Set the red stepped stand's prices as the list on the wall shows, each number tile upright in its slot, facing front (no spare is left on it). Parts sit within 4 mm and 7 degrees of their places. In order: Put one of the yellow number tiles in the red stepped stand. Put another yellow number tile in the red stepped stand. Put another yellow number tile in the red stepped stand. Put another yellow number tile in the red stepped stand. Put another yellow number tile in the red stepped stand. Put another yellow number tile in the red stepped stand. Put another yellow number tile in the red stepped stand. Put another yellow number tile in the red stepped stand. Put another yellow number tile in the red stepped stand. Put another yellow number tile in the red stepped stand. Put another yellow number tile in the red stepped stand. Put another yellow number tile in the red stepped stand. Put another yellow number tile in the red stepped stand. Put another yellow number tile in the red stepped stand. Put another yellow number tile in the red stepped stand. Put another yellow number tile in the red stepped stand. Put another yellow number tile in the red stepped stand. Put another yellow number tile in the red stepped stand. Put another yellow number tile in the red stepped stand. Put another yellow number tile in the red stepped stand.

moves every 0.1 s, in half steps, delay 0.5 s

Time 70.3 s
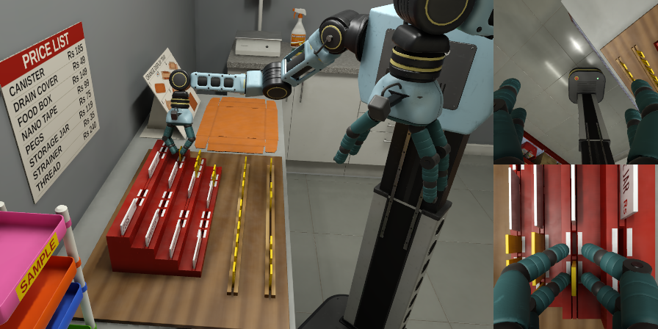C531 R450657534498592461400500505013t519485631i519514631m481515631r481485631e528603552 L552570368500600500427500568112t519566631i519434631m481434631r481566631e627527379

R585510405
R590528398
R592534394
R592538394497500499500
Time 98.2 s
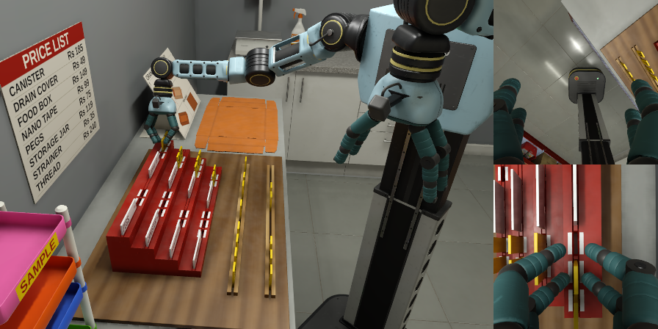C531 R437648535498592461400500506019t519482631i519518631m481515631r481485631e515592548 L552570368500600500427500568112t519566631i519434631m481434631r481566631e628527379

R624514472t500501500i500499500
R630532471e611556532
R629542469e615544530
R631544469
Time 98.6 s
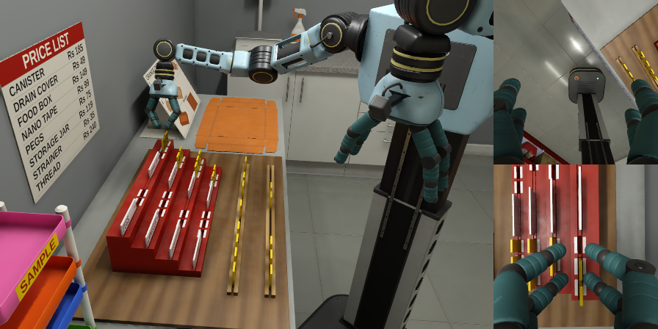C531 R441633533497592461400500506018t519483631i519517631m481516631r481484631e517591553 L552570368500600500427500568112t519566631i519434631m481434631r481566631e628527378

R631546469
R630546467
R629544465
R631544464
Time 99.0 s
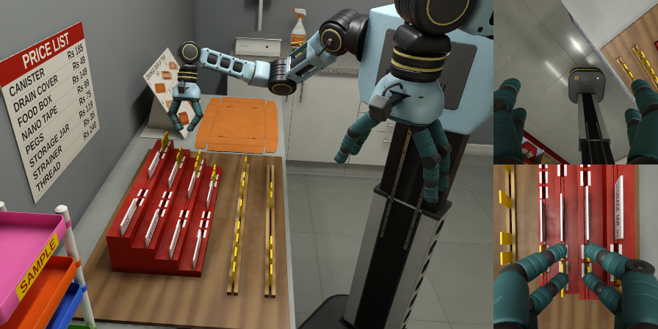C531 R462636527497592462400499506016t519484631i519516631m481516631r481484631e538603559 L552570368500600500427500568112t519566631i519434631m481434631r481566631e627527379

R631544464
R632546466
R629546465e629496472
R629546465e629488465
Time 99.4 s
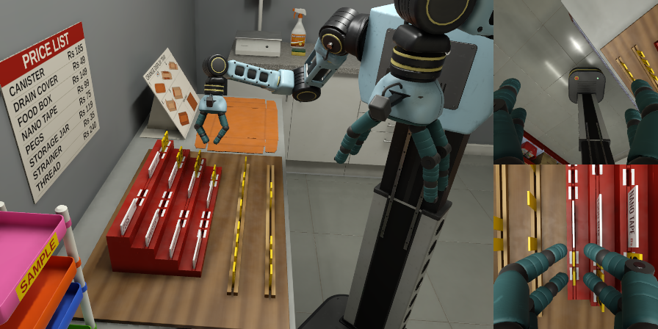C531 R480643523497592461400499506016t519484631i519516631m481516631r481484631e553608560 L552570368500600500427500568112t519566631i519434631m481434631r481566631e627527379

R625546465
R613558469
R596568474
R565572485500500500500
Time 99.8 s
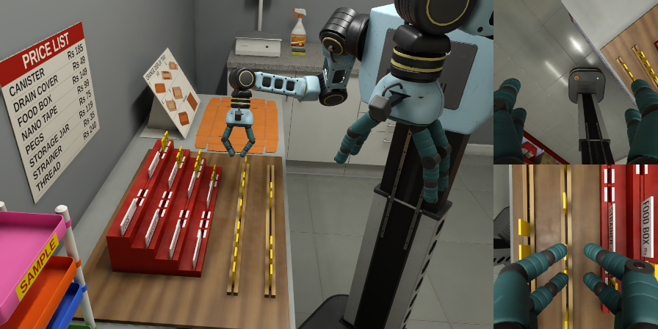C531 R501650517497592461400499506016t519484631i519516631m481516631r481484631e573610559 L552570368500600500427500568112t519566631i519434631m481434631r481566631e627527379

R535564492
R513546499
hold
hold
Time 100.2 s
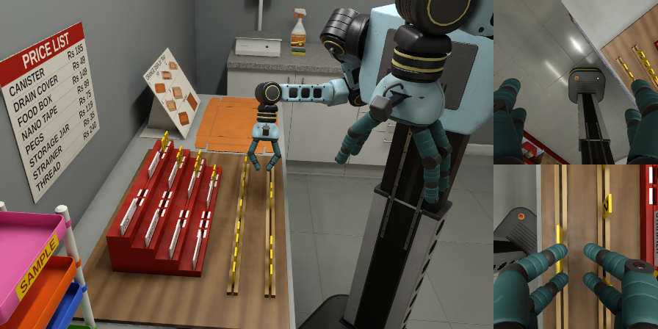C531 R520659512498592461400500506016t519484631i519516631m481516631r481484631e594607553 L553570368500600500427500568112t519566631i519434631m481434631r481566631e627527379

hold
hold
hold
hold
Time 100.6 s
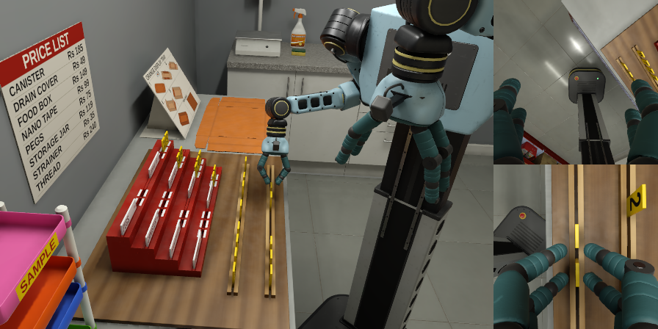C531 R526669510497592461400499505016t519484631i519516631m481516631r481484631e601605550 L553570368500600500427500568112t519566631i519434631m481434631r481566631e627527379

R499500503
hold
R499500503
hold
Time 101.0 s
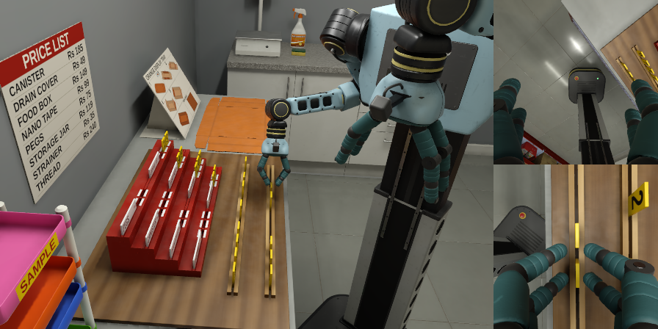C531 R526669510497592461400500505016t519484631i519516631m481516631r481484631e601605550 L553570368500600500427500568112t519566631i519434631m481434631r481566631e627527379

hold
R500518500t500505500i500495500m500495500r500505500
R500532500
R500532500t500505500i500495500
R500522500t500505500i500495500m500495500r500505500
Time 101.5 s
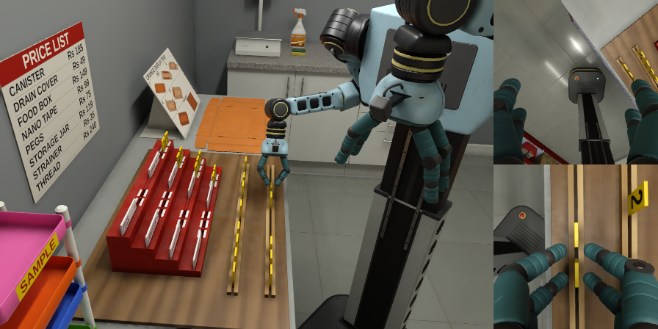C531 R526670510498592461400500505016t519484631i519516631m481516631r481484631e601605550 L552570368500600500427500568112t519566631i519434631m481434631r481566631e627527379

Rt500505500i500495500m500495500r500505500
Rt500505500i500495500m500495500r500505500
Rt500505500i500495500m500498500r500503500
Rt500507497i500489495m500489495r500512495
Rt500516490i500474483m500473483r500527483
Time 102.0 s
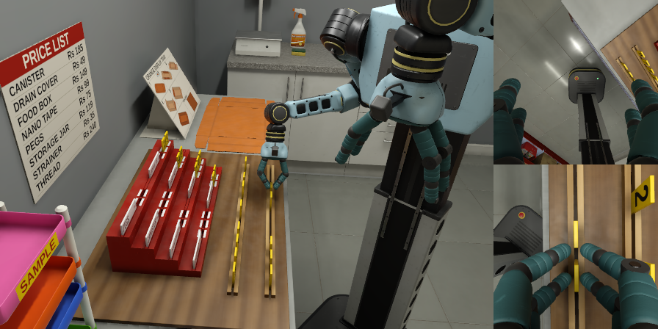C531 R526674510498592461400500505007t519489631i519512631m481512631r481488631e600606549 L553570368500600500427500568112t519566631i519434631m481434631r481566631e627527379

Rt500512492i500480488m500479488r500521488
R501498502t500504497i500491495m500489495r500510495
R501494502t500499500i500499499m500497499r500503499
R501474502t500499500i500500499r500503498
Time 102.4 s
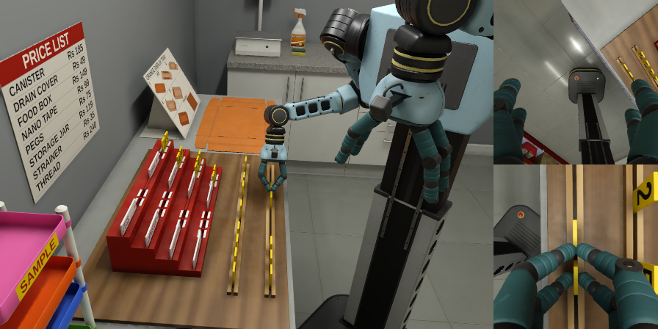C531 R526674510497592461400500505000t519494631i519507632m481509632r481491632e600606549 L553570368500600500427500568112t519566631i519434631m481434631r481566631e627527379

R495450503m500496498r500504498
R465430508
R429422512
R394430515t500512494i500481490m500479489r500521489
R375442519t500523485i500467475m500464474r500536474
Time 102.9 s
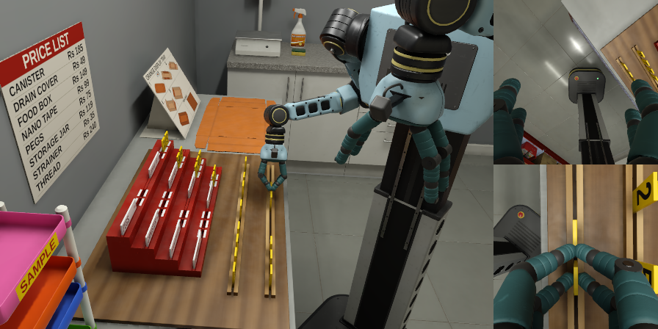C531 R526674510498592461400500505000t519493630i519506630m481509631r481491631e600606549 L552570368500600500427500568112t519566631i519434631m481434631r481566631e627527379

R365450520t500525482i500464469m500460467r500540467
R361454522t500519488i500471478m500467476r500533476
R361454522t500512493i500479486m500475484r500526484
R363454521t500506497i500488493m500483491r500517491
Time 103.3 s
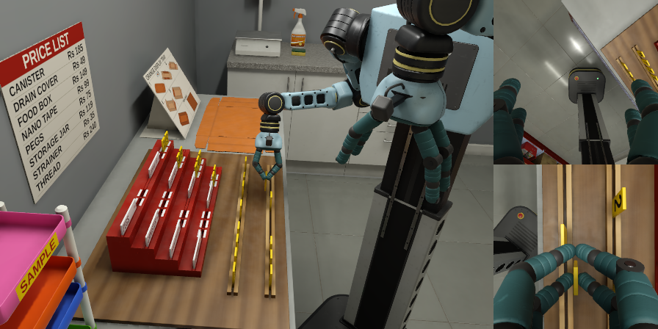C531 R519663511497592461400500505000t519493630i519507630m481509631r481491631e596607551 L553570368500600500427500568112t519566631i519434631m481434631r481566631e627527379

R363452521t500499500i500498498m500492497r500508497
R363452521t500496501i500503500m500497499r500503499
R361454522i500503500
R363454521m500496498r500504498
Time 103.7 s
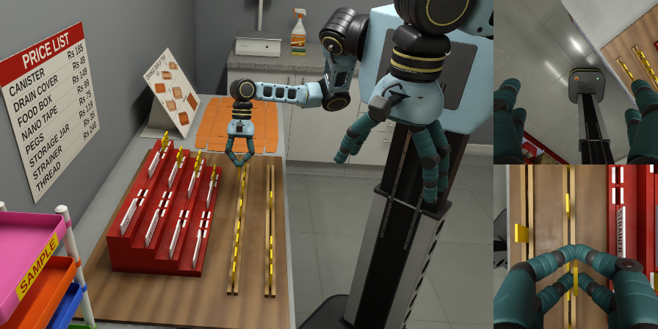C531 R497656514498592461400500505000t519495628i519505629m481507630r481493630e575613555 L552570368500600500427500568112t519566631i519434631m481434631r481566631e627527379

R363456521501500502500t500511494i500484490m500479488r500521488
R363456521t500523486i500468476m500464473r500536473
R365466520t500527481i500463467m500458463r500542463
R375478521t500520487i500471477m500464472r500537472
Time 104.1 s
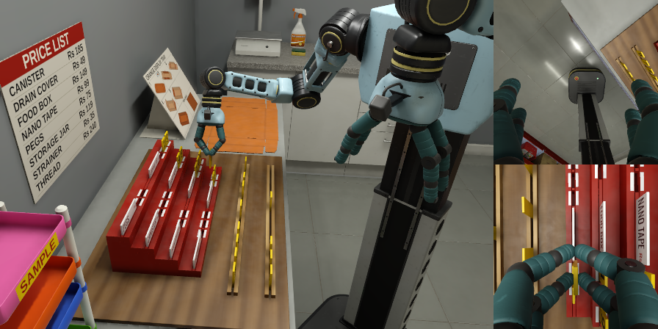C531 R471647518499592461400501505000t519491629i519507629m481509631r481491631e546611555 L552570368500600500427500568112t519566631i519434631m481434631r481566631e627527379

R411506517t500514492i500478485m500471480r500530480
R452530513t500508495i500487491m500478487r500522487
R485534506t500502499i500495497m500487493r500514493
R499522503t500496502i500505502m500496499r500504499
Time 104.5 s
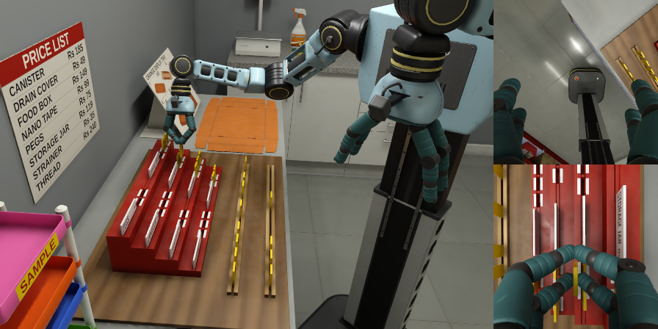C531 R451641521499592461400501505000t519494628i519504627m481507630r481493630e530604553 L552570368500600500427500568112t519566631i519434631m481434631r481566631e628527379

Rt500495502i500506502m500497499r500503499
Ri500505502
Rt500504498i500495497m500488494r500512494
Rt500518490i500475484m500471481r500529481
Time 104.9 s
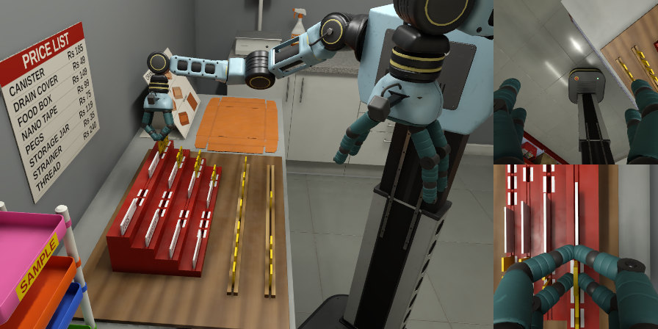C531 R436642524499592461400501505000t519493628i519504627m481507630r481492630e515593546 L552570368500600500427500568112t519566631i519434631m481434631r481566631e628527378

Rt500528481i500463469m500459465r500541465
Rt500523484i500468473m500461467r500539467
R506496499t500517490i500476482m500467476r500533476
Rt500511495i500484490m500474484r500526484
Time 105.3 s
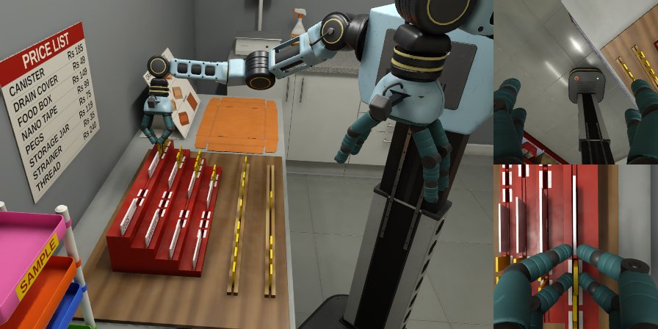C531 R436644524498592461400500505004t519489629i519509629m481509631r481491631e514593546 L552570368500600500427500568112t519566631i519434631m481434631r481566631e628527378

Rt500504498i500492496m500482491r500518491
R504498500t500498501i500501500m500491496r500509496
Rt500495502i500507503m500497499r500503499
Rt500495502
hold
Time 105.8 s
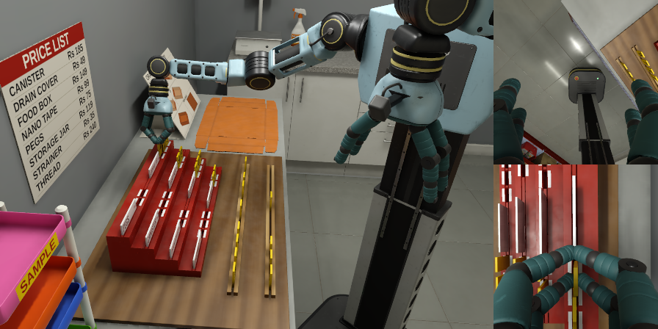C531 R436644524498592461400500505000t519494627i519504626m481507630r481493630e514593546 L552570368500600500427500568112t519566631i519434631m481434631r481566631e628527378

Rt500512494i500483490m500477487r500523487
Rt500525485i500467475m500463472r500537472
Rt500528481i500462468m500458463r500542463
R505498502t500520487i500472478m500463471r500537471
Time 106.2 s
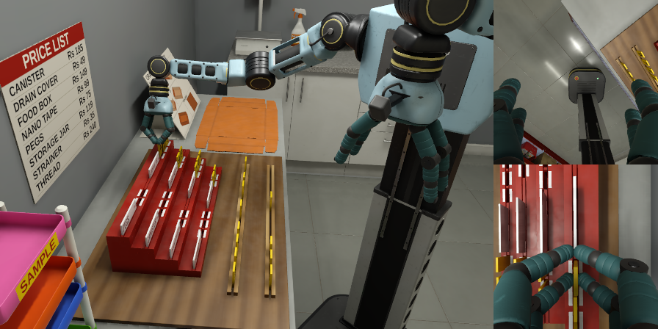C531 R436644524498592461400500505001t519490629i519507627m481509631r481491631e515594546 L552570368500600500427500568112t519566631i519434631m481434631r481566631e628527378

R505500502t500514492i500480486m500470479r500530479
Rt500508496i500488493m500477487r500523487
R505506502t500502500i500496499m500486493r500514493
R504514500t500496503i500506503m500495498r500505498
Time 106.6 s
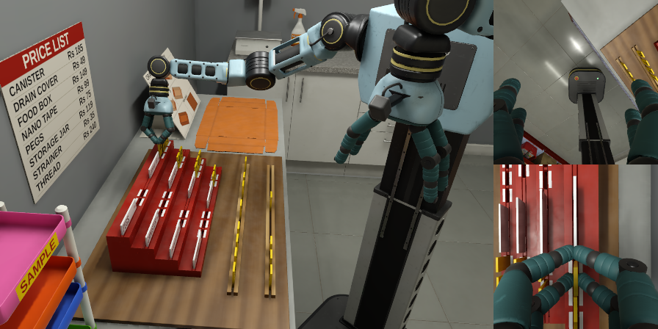C531 R436644524498592461400500505000t519494627i519503625m481507630r481493630e515594546 L552570368500600500427500568112t519566631i519434631m481434631r481566631e628527378

R504522500t500495503i500507504m500497499r500503499
R504524500i500506503
R504518500t500509495i500488493m500481490r500519490
R504510500t500522486i500470478m500466475r500535475
Rt500529480i500462467m500458463r500542463
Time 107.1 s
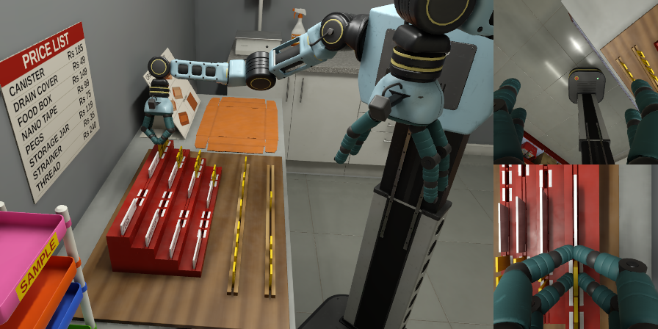C531 R437645524498592461400500505000t519492628i519504626m481508630r481492631e515594546 L552570368500600500427500568112t519566631i519434631m481434631r481566631e628527378

R503500501t500520487i500471477m500463470r500537470
Rt500514492i500479485m500470479r500531479
Rt500508496i500487492m500477487r500523487
Rt500502500i500496498m500486493r500514493
